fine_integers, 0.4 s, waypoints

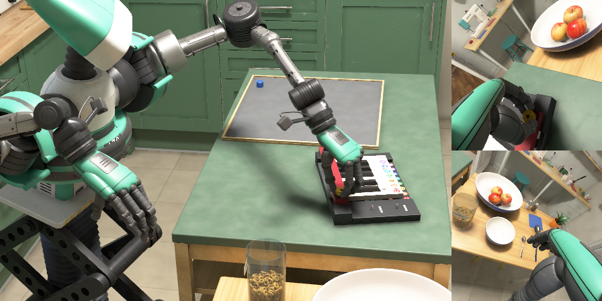R 402 -332 218, 1 1 -100, 100 1 1, 96, tips 15 -12 123, 21 106 124, 4 106 125, -13 107 122, -28 104 102. L 624 163 65, 0 0 -100, -96 27 0, 16, tips 17 -32 124, 24 -62 124, 5 -64 125, -10 -43 56, -22 -42 50. Base. Camera 1086 -1215 915, -42 78 -46, 89 45 -4
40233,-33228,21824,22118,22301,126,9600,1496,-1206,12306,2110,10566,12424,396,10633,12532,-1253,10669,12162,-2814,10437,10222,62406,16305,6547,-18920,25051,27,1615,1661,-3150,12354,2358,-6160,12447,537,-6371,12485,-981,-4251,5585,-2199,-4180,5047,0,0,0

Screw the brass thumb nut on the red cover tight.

40256,-33187,21820,22116,22296,107,9600,1492,-1200,12307,2112,10562,12425,393,10631,12533,-1256,10666,12164,-2815,10434,10224,62586,16676,6618,-11364,29247,-24,134,1543,-5726,11300,2193,-5111,12093,532,-5115,11929,-990,-4272,5562,-2166,-4183,5041,5,-7,2
